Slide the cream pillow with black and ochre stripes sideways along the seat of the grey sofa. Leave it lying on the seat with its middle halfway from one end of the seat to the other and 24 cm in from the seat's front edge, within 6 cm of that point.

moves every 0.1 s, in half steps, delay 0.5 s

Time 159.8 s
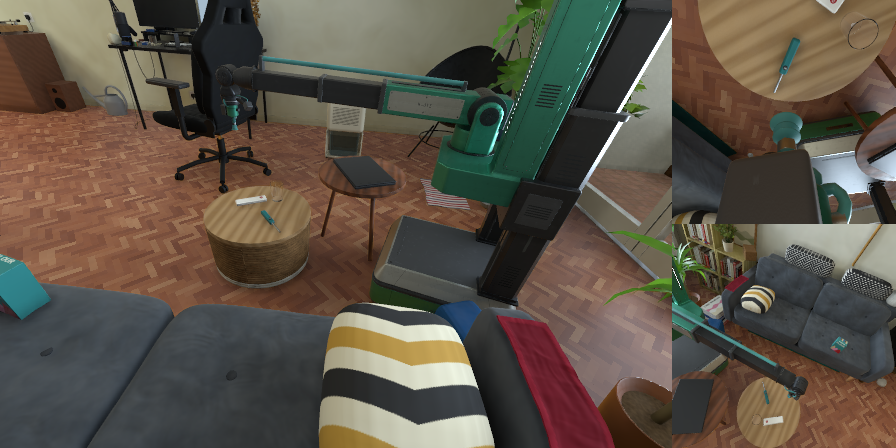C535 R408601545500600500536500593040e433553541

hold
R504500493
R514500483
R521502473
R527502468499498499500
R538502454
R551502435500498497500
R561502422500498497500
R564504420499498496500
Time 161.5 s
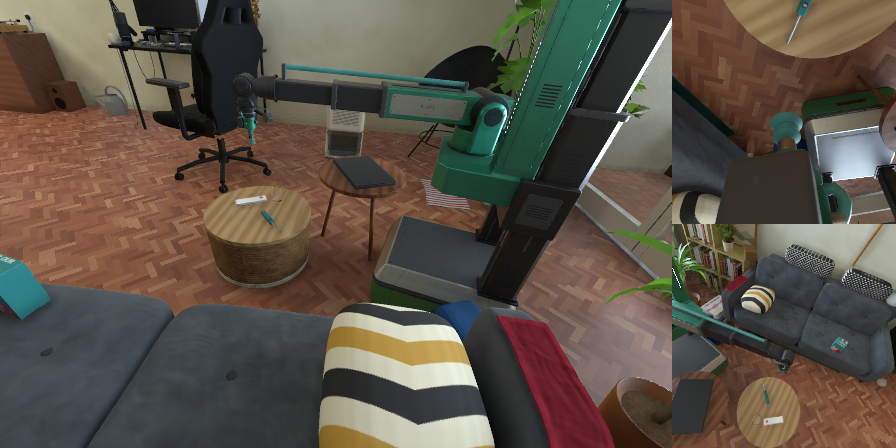C535 R436602510504600499532500595040e459555510

R565504418
R567502414499498496500
R567502414499496496500
R568502415499496496500
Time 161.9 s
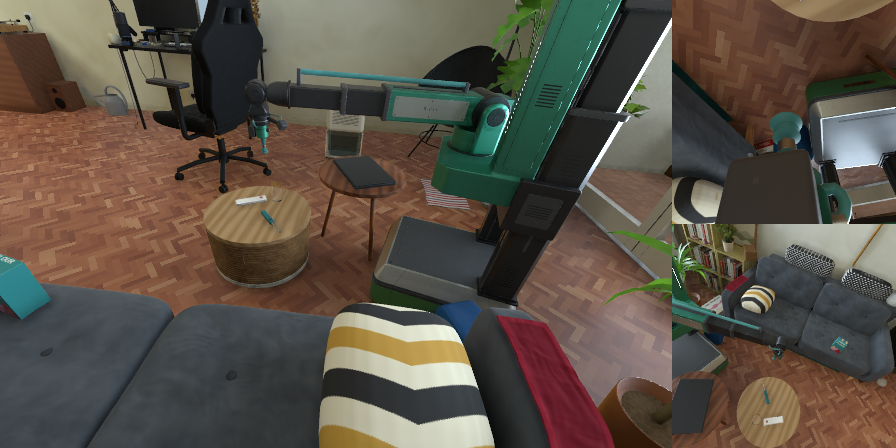C535 R450603492507600498530500595040e472555494

R568502415499498496500
R568502415499498496500
R565504418499496496500
R567502417499496496500
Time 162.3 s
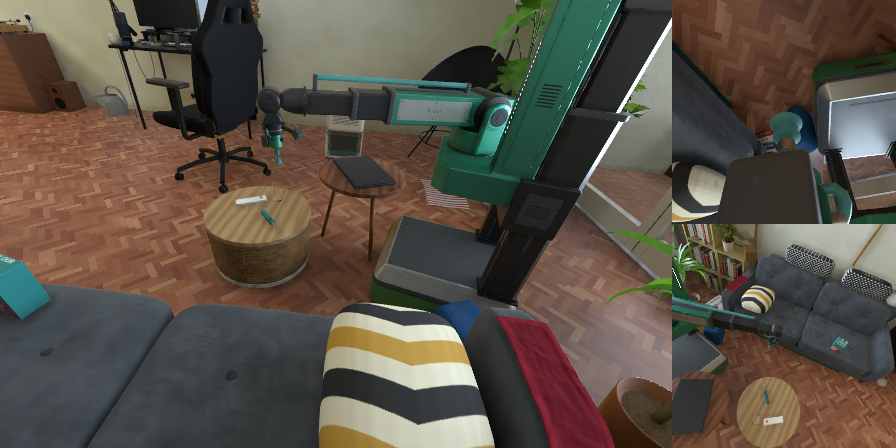C535 R464604473509600498528500596040e484556479

R567502414499496496500
R565502418497498497500
R567504417497498497500
R565504418499496496500
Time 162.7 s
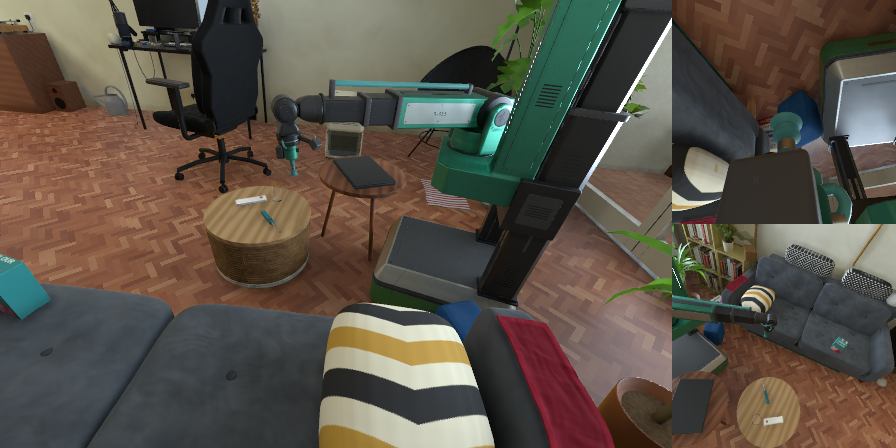C535 R479604455512599497525499597040e497557464

R567502414499496496500
R567502417499498496500
R567504417499498496500
R565504418499496496500
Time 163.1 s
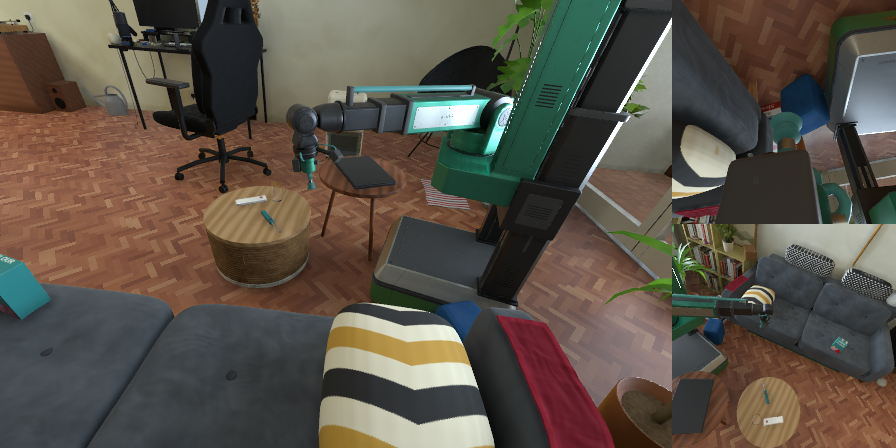C535 R493605437514599497523500597040e509557449

R567502417499496496500
R568502415499498496500
R567504417499498496500
R567504414499496496500
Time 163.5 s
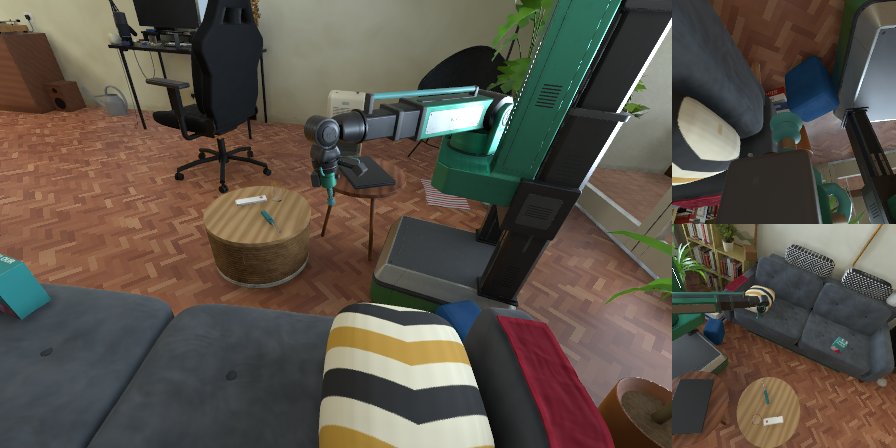C535 R508606418517598497521499598040e520558433

R567504414499496496500
R567504417499498496500
R567504417499498496500
R567504417499496496500
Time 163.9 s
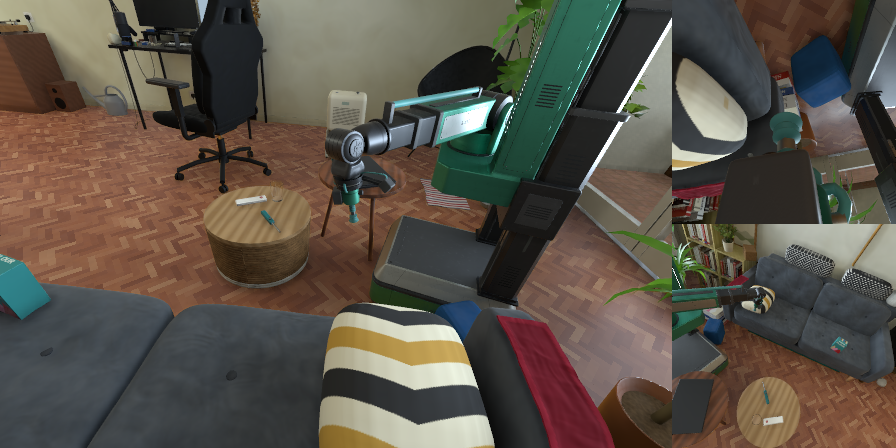C535 R522606400520598497519499598040e531559418

R567504417499496496500
R567504417499498496500
R567504417499498496500
R565504415499498496500
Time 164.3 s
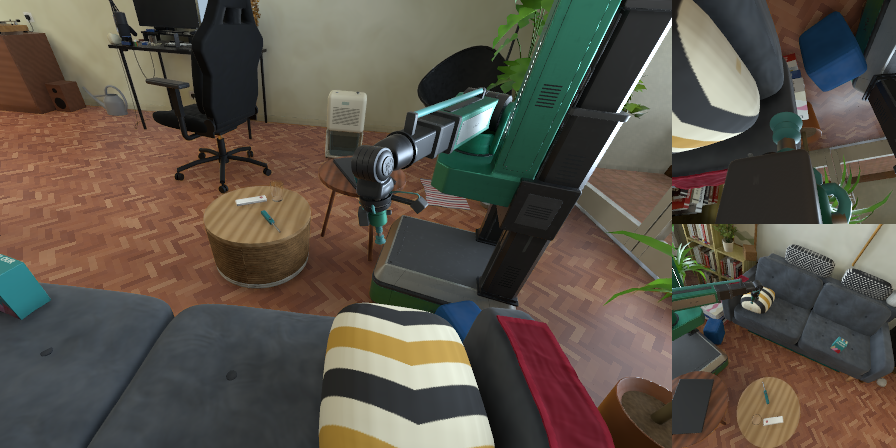C535 R537607381523597497516499599040e541560402

R565504415499496496500
R568504415499496496500
R568506415499498496500
R567506417499498496500
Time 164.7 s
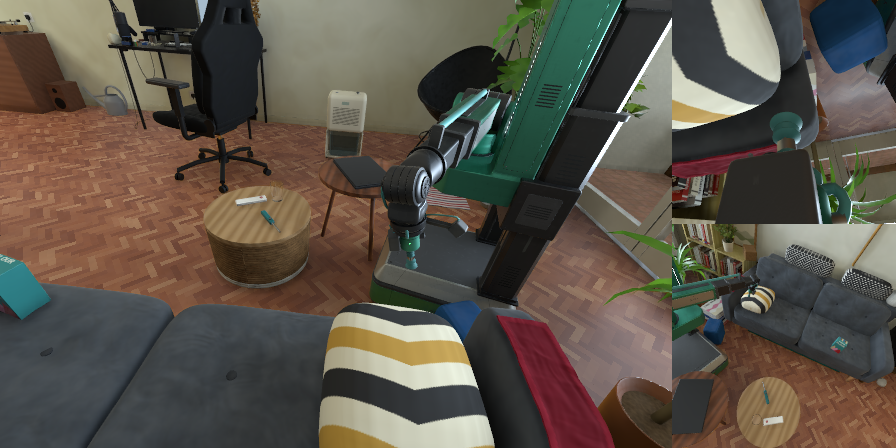C535 R551608362526597497514499599040e552561385

R567506417499498496500
R567506417499498496500
R564508420500498497500
R560508424500498497500
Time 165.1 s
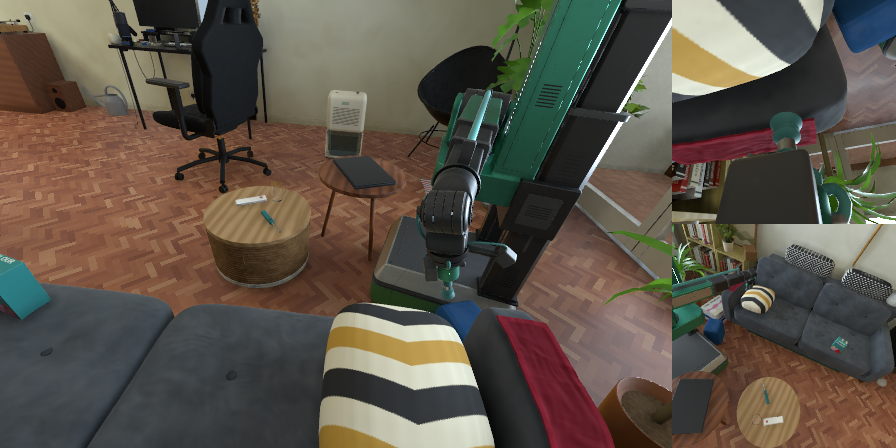C535 R565609344528596497512500599040e562562368

R547506442
R530502462499498499500
R520500475
R516502479
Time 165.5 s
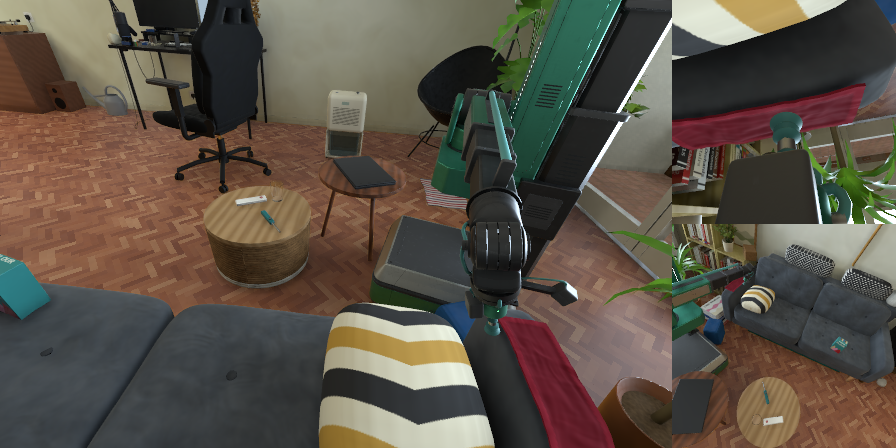C535 R580611326531595497510500600040e573564351

R511502486
R506500494
hold
hold
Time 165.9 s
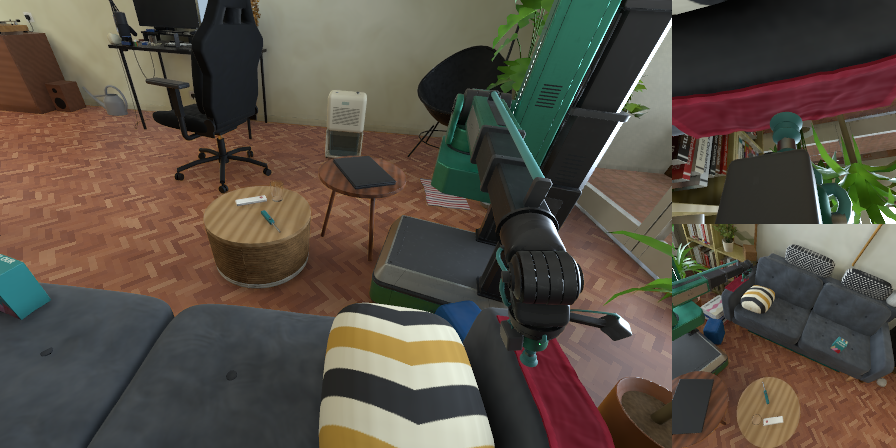C535 R587612316532595497509500600040e579565341

R482506507500500503500
R463516511501498510500
R459530513501498521500
R463546511501498530500
R476562507501498524500
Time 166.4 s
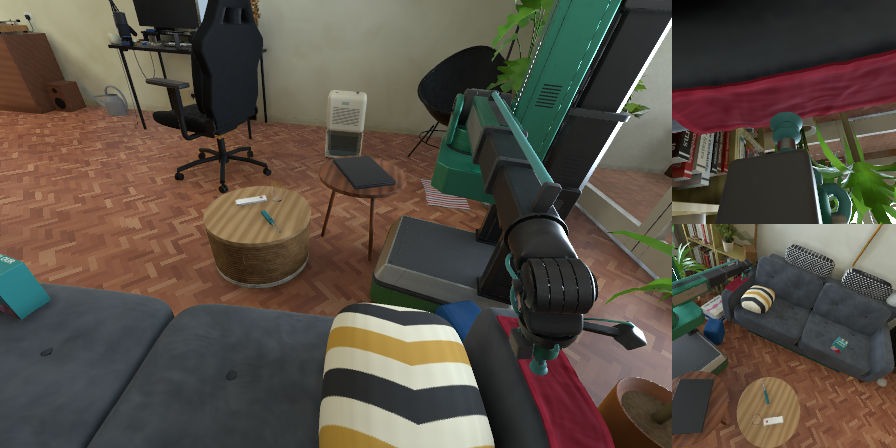C535 R589612314532595497509500600040e580565340

R489572503501500513500
R497562500500500506500
R500552500
R500544500
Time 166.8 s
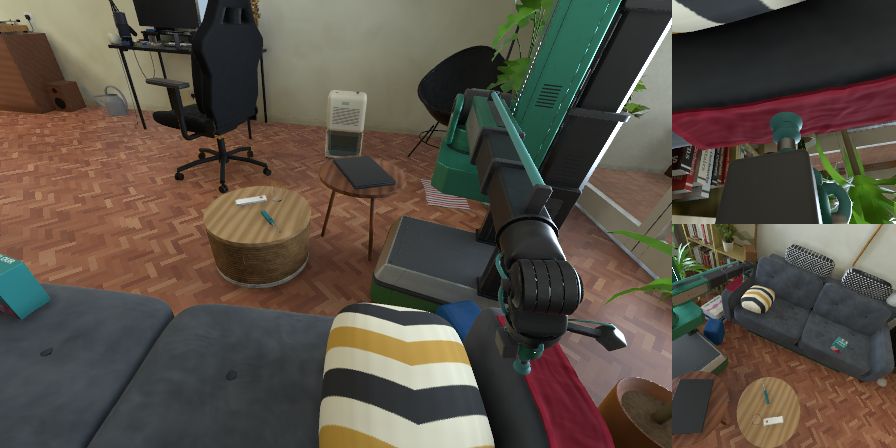C535 R582617316521598498508500600040e579569341

R499542501
R493538501500500503500
R487536501501500507500
R476524501501500513500
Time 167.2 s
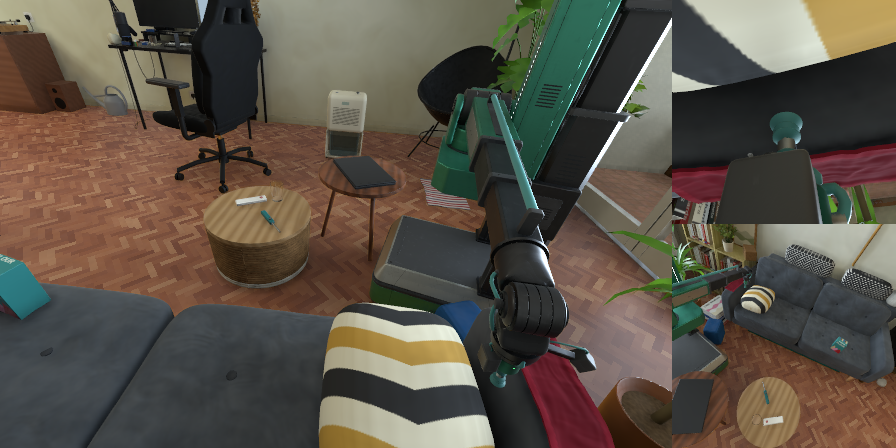C535 R579631317512599499507500600040e580581341

R465512501500500517500
R458504503500500514500
R453502504501500510500
R436500504500500511500
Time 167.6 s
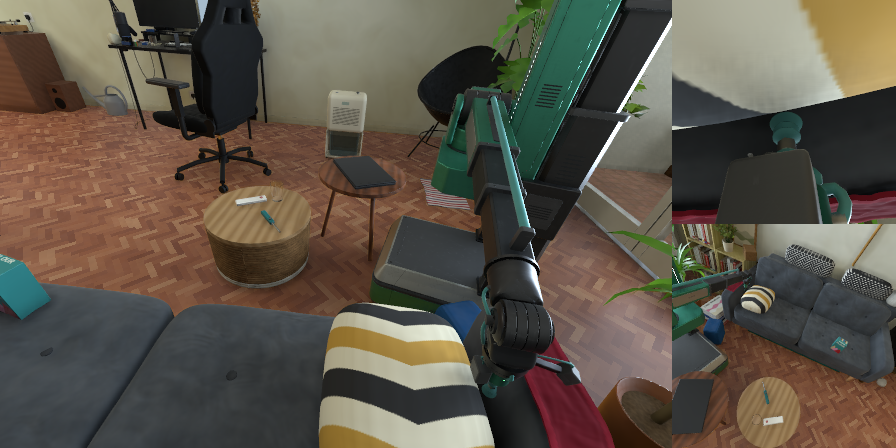C535 R578640317511599499507500600040e580588341

R421502505500500517500
R407510505501500527500
R394516507503502534500
R391514509504502535500
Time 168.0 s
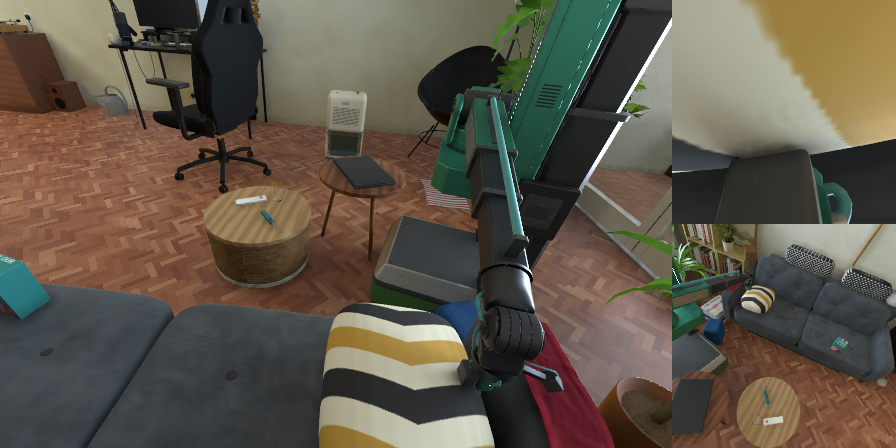C535 R571643318501600500507500600040e577590341

R391516509504502535500
R395516508503502537500
R398516508503502534500
R417516507503500528500
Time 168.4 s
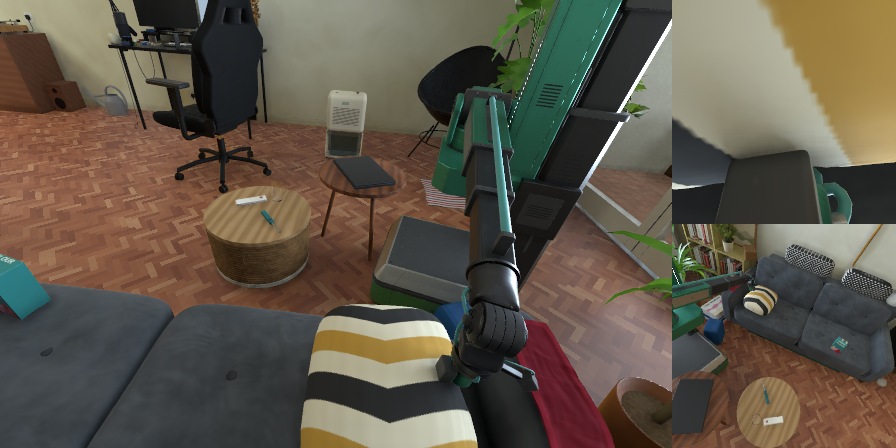C535 R556642318485599500506501600040e570590341

R436514504503500520500
R460514503
R476514501
hold
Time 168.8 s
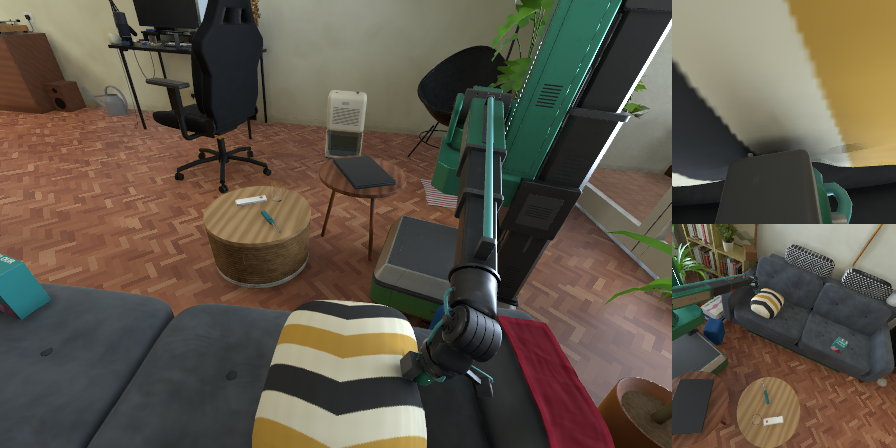C535 R536642320459591503507500600040e563594342

hold
hold
R490506501500500500500
hold
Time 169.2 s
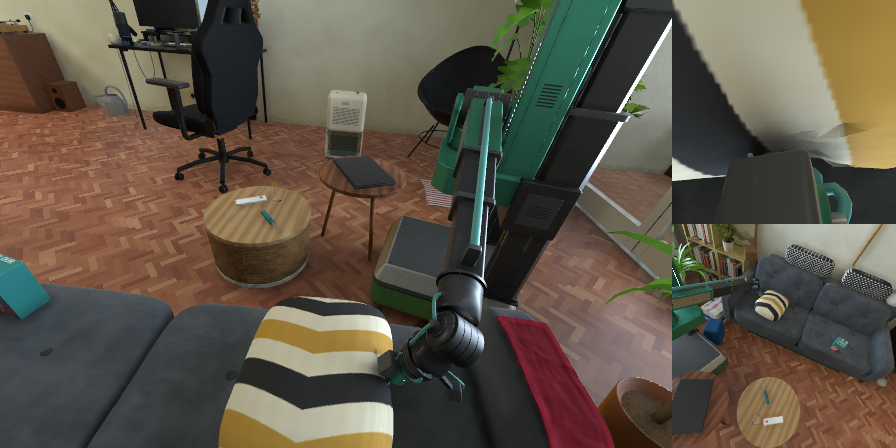C535 R527643321448586503507500600040e561596342

R492508503
R490508504
R477508511499496499500
R462508521500490500500
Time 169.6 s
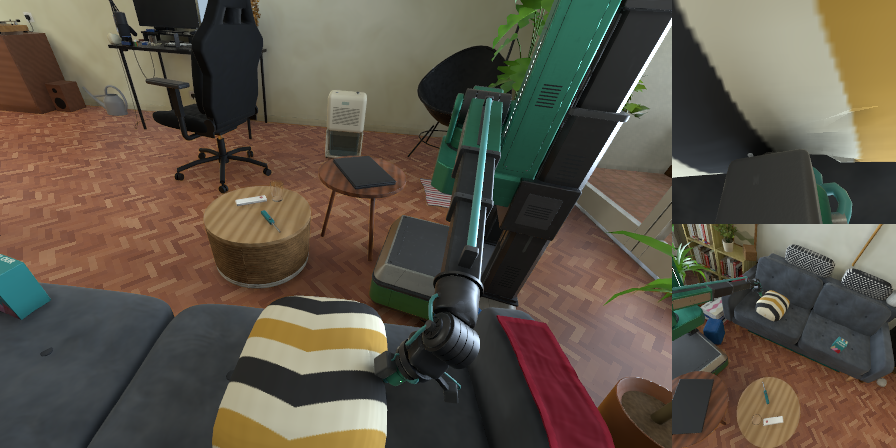C535 R526643321448586504507500600040e560597342

R448508527500488500500
R438508522501490501500
R422508518501492504500
R411508512500494506500
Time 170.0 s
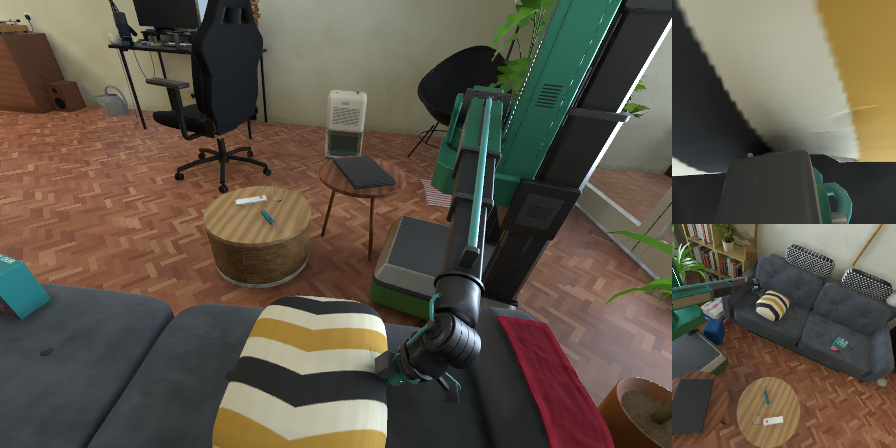C535 R526643321448585503506500600040e560597343

R405510509500496506500
R405510507499498504500
R401508505500500503500
R405508504
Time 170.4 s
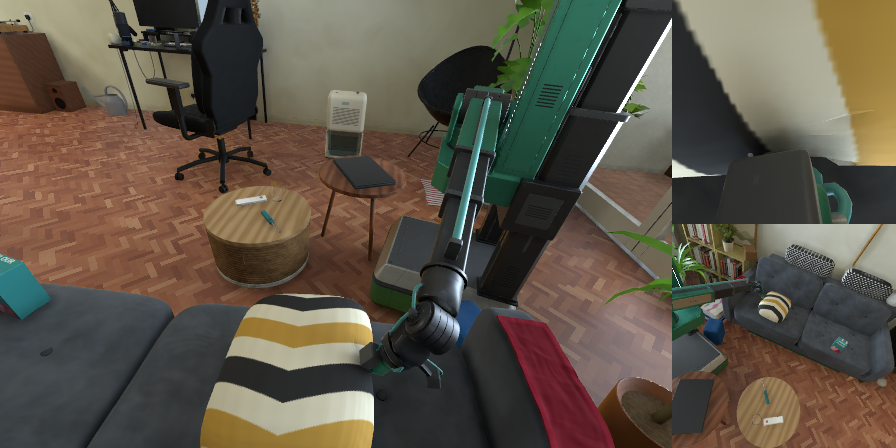C535 R516643325446584499498500600040e551597348

R404514502
R408520504
R421524502
R438526503
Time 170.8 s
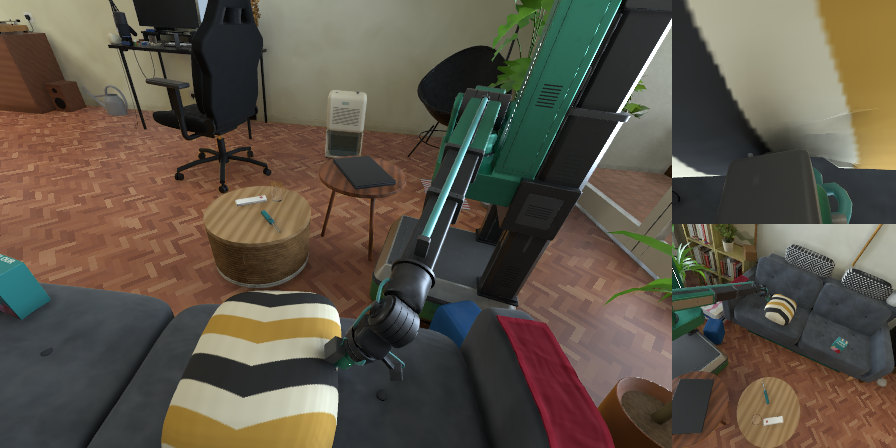C535 R499643327442582497496500600040e536598350

R459522501
R475518503
hold
R482518504500502497500
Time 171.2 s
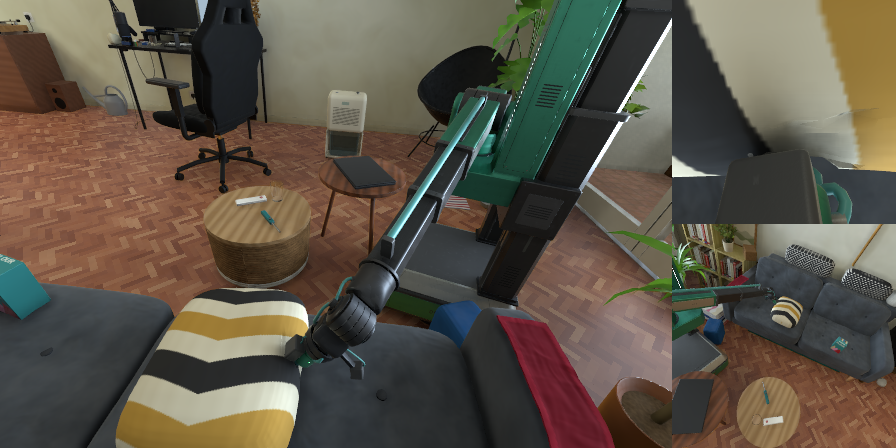C535 R481644328442581498496500600040e521600349

hold
hold
R470522513500494497500
R457528522500488497500
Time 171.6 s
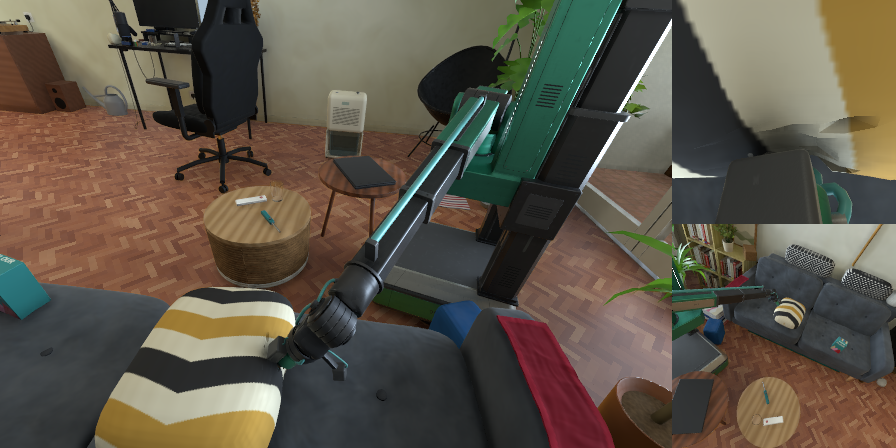C535 R477645328442581497495500600040e519601349

R446532525500486497500
R439536521501488496500
R424542519501492496500
R409544517501494496500
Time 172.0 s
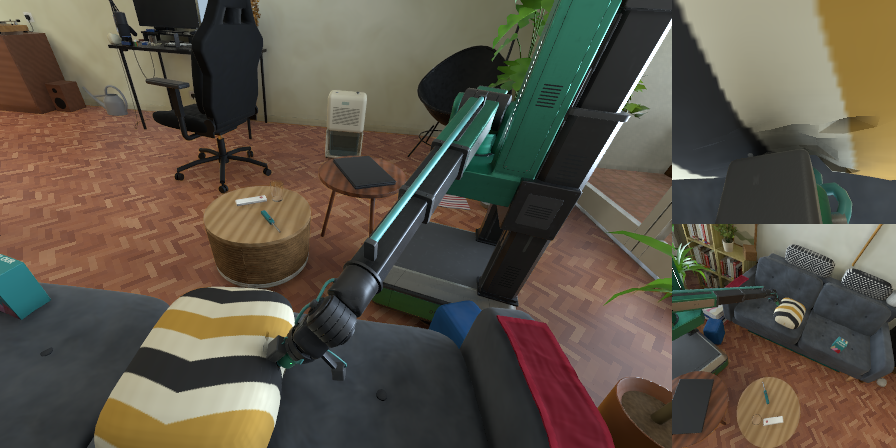C535 R476645328442581497495500600040e518601350

R400540512
R391538509501500496500
R387534505
R388530501
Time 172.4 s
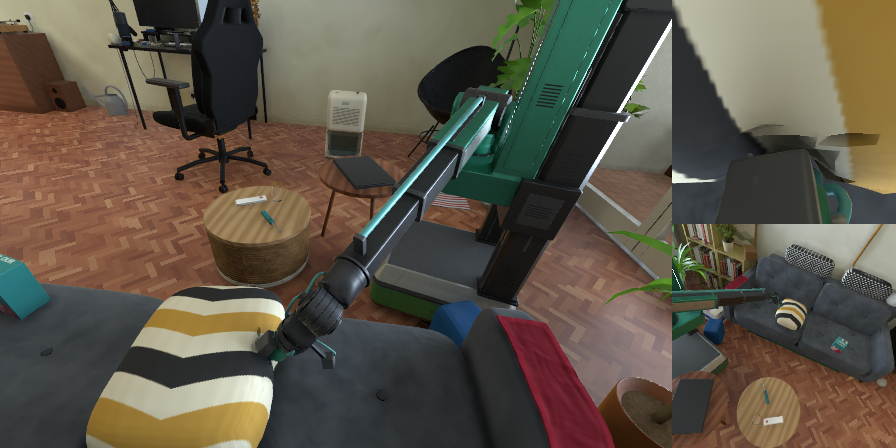C535 R469648332442581491485500599040e510604356

R387530499501502493500
R391530498
R398530500
R405532501
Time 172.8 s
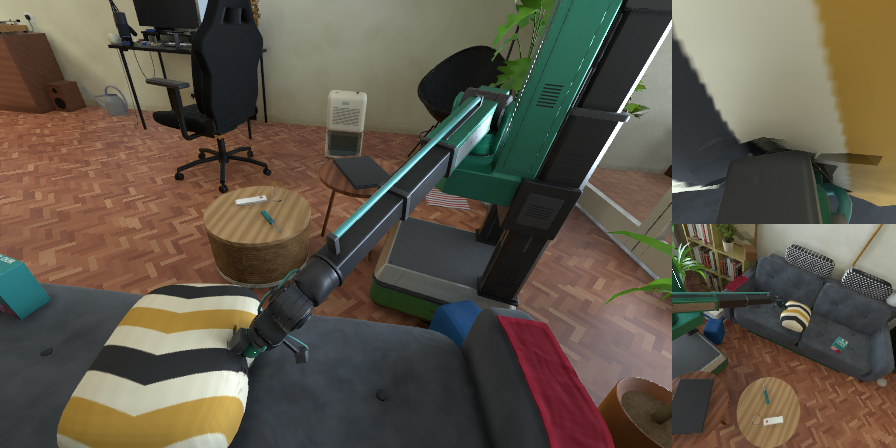C535 R454650334441580489482500598040e496606357

R419532501
R429530503
R446530503
hold
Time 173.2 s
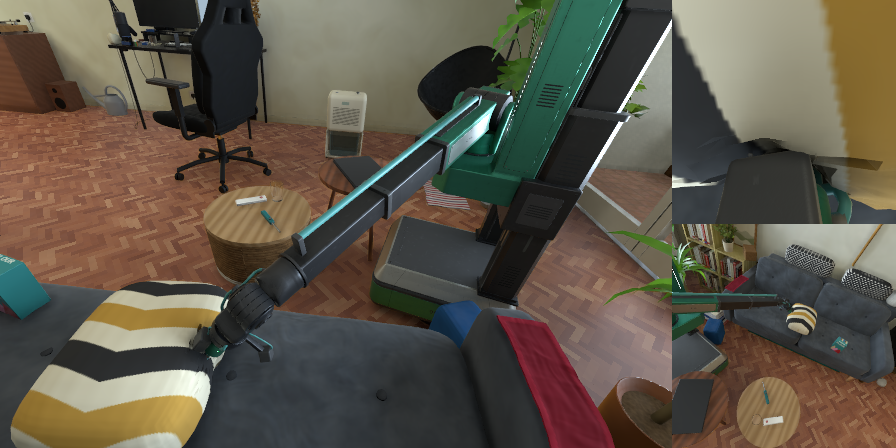C535 R436649333442580489482500598040e479606356

hold
hold
R490522501
R504512499
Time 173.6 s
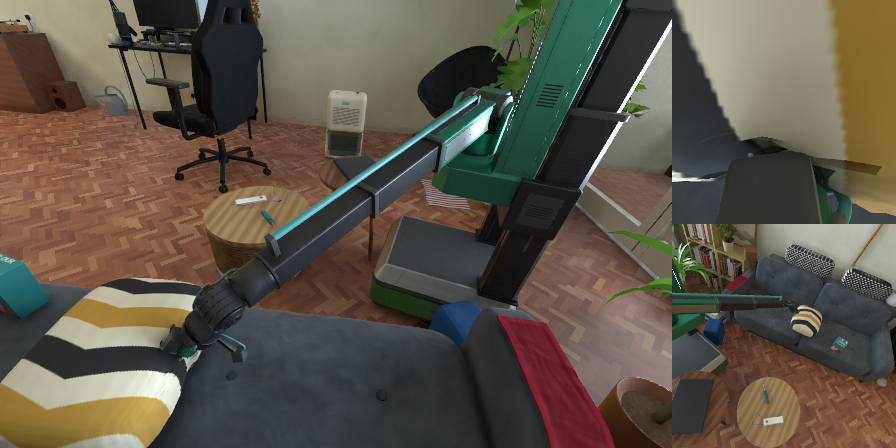C535 R425650333442580489482500598040e470606355

R514498497
R527484493
R540464492
R551442489
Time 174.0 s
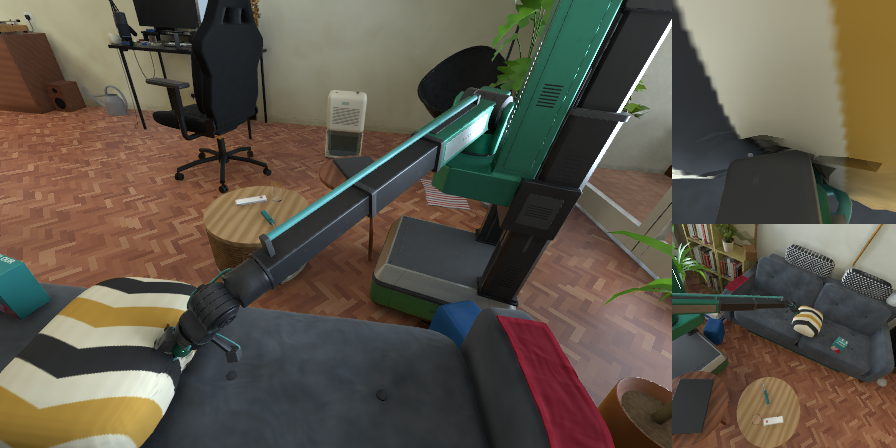C535 R426649333442581489482500598040e471606355

R555428488
R554422489
R541428493
R531436497
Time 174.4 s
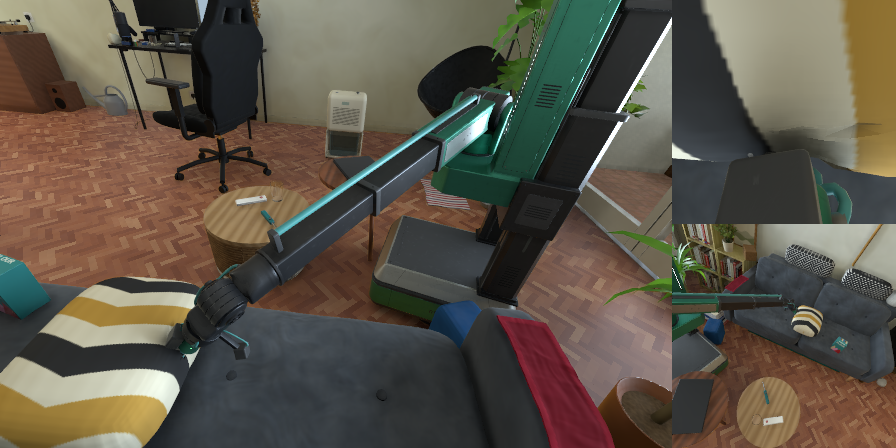C535 R431645333443581490483500598040e476600355

R518452499
R511466500
R504484501
R500496503
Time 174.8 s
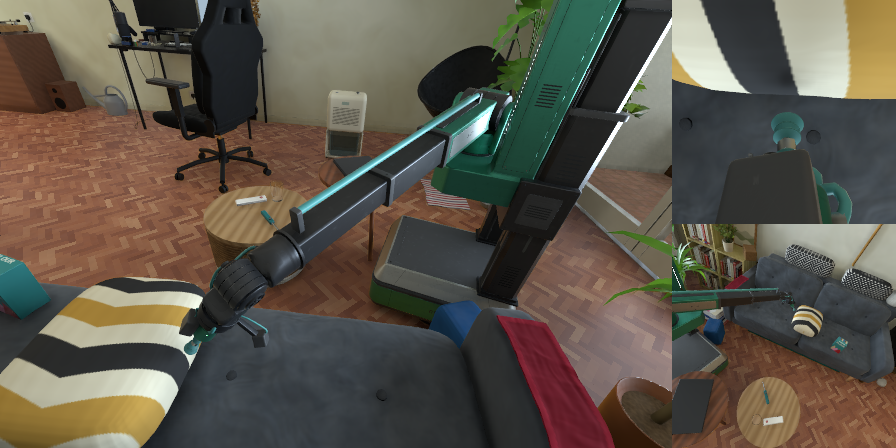C535 R442629330444582490482500598040e486586353

hold
hold
hold
hold
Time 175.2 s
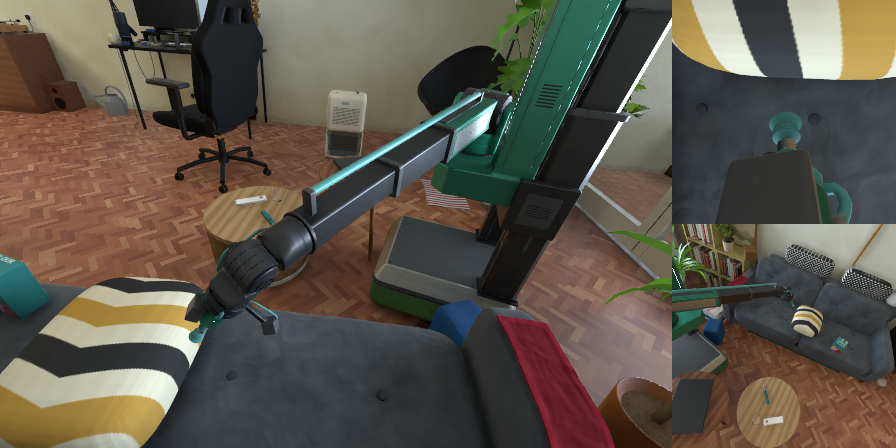C535 R446621330444582490482500598040e489579353

hold
hold
hold
hold
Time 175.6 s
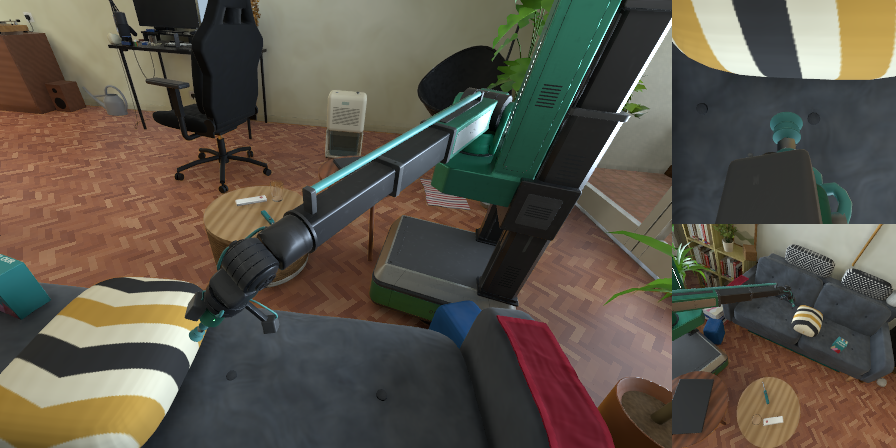C535 R445621330444582490482500598040e489579353

hold
hold
hold
hold
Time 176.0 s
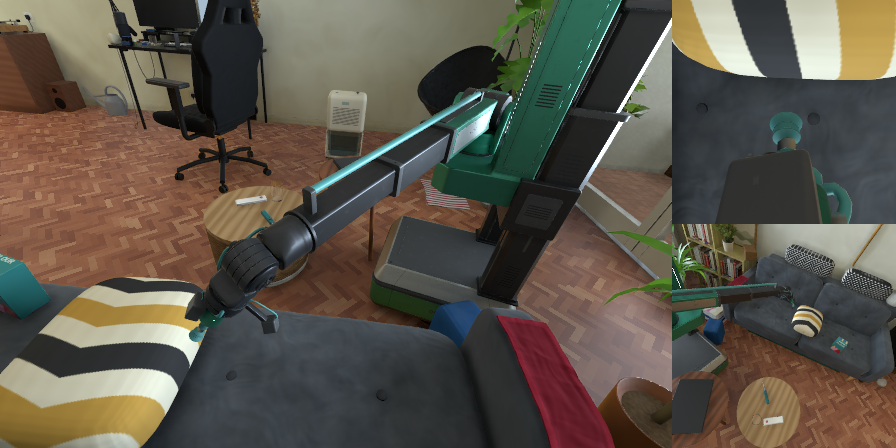C535 R445621330444582490482500598040e489579353

done
